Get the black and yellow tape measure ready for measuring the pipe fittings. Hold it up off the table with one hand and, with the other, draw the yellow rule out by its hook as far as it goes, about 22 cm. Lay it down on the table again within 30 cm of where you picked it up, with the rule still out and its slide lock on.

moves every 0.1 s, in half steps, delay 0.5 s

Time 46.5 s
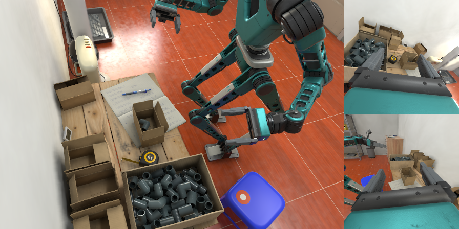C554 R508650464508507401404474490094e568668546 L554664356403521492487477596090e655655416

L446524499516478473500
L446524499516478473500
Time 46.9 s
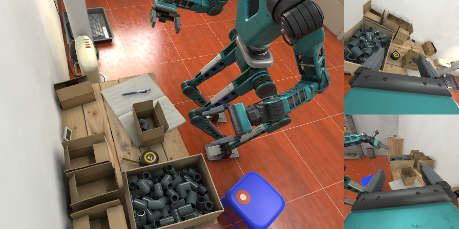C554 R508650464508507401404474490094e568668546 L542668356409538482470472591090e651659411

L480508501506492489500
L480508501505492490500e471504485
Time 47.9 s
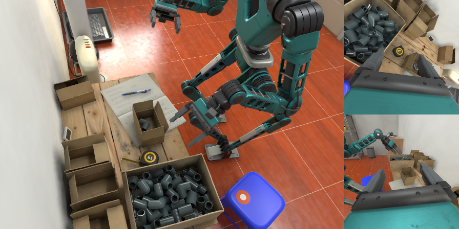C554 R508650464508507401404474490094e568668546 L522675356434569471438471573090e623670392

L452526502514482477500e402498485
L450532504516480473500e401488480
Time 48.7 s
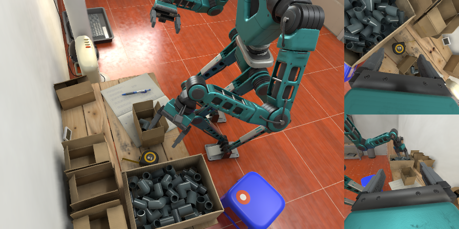C554 R508650464508507401404474490094e568668546 L507685357462588472417481553090e601661368

L494568487509490486500e469480495
L502550487505494493500e485486492
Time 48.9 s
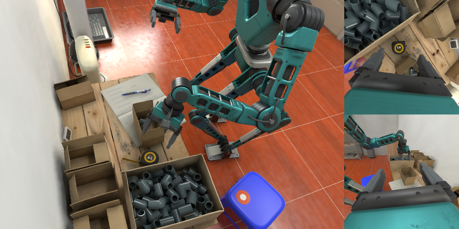C554 R508650464508507401404474490094e568668546 L502690356473593475412487545090e590658366

L503530492e496488490
L503516495500500500500e501492492
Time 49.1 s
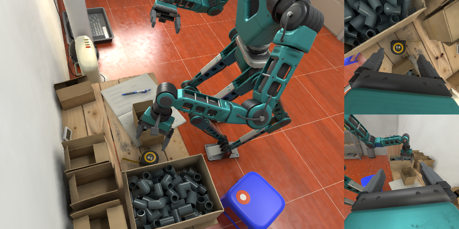C554 R508650464508507401404474490094e568668546 L498696356484596479407493537090e581654365

Le500494494
hold
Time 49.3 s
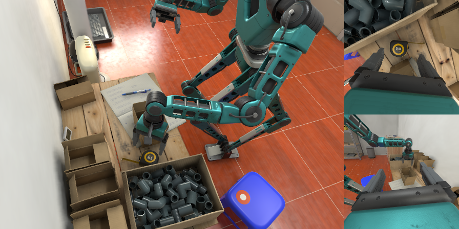C554 R508651464508507401404474490094e568668546 L497704354493598482405498531090e575651365

hold
hold
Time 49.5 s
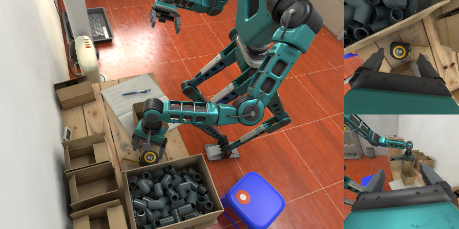C554 R508650464508507401404474490094e568668546 L497709353495598483404500529090e573650364

L500512500
L502526499
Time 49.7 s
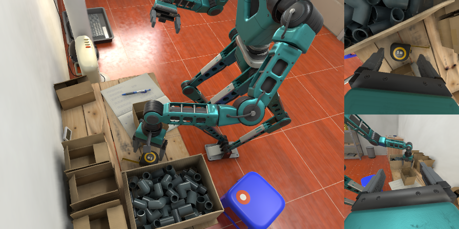C554 R508650464508507401404474490094e568668546 L497710352495598483404500530090e573649363

L502542499
L502552499
L502554499
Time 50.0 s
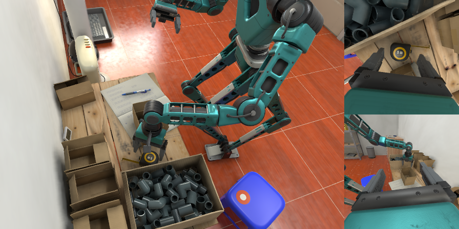C554 R508650464508507401404474490094e568668546 L497710352495598483404500530090e573648363

L500550500
L500538500
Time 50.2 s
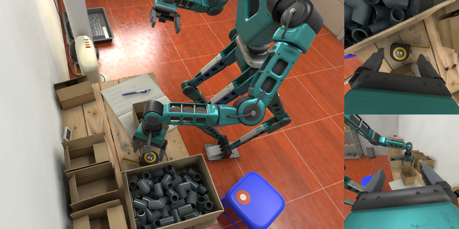C554 R508650464508507401404474490094e568668546 L497711352495598483404500530090e573648363

L500524500
L500512500
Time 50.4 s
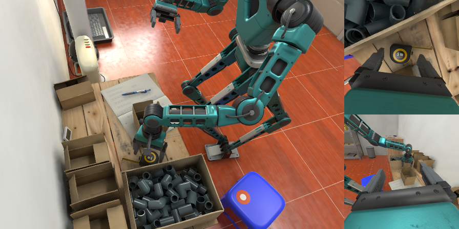C554 R508650464508507401404474490094e568668546 L498716352495598483404500530090e573649364

hold
hold
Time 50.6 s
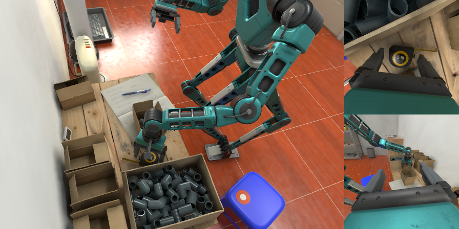C554 R508650464508507401404474490094e568668546 L498722352495598483404500530090e572650366

L500500500500500500496
L500500500
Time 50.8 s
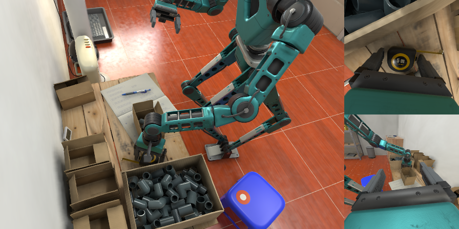C554 R508650464508507401404474490094e568668546 L498727352495598483404500530090e571651368

hold
L500498500500500500496
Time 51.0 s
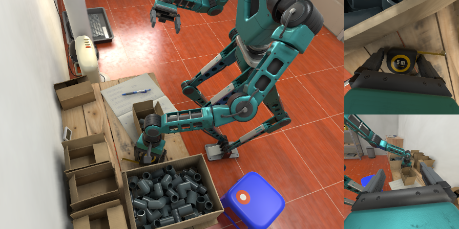C554 R508650464508507401404474490094e568668546 L498728352495598483404500530090e570651369

L500500500
L500500500500500500496
hold
